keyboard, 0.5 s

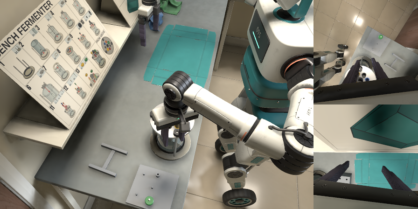R -30 741 1031, 0 100 0, 41 0 91, 128. L 57 732 450, 1 100 1, -94 1 -35, 46. Base. Camera 973, 0 77 63, 100 0 0

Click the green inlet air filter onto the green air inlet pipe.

L> a42 f88 s76 q2
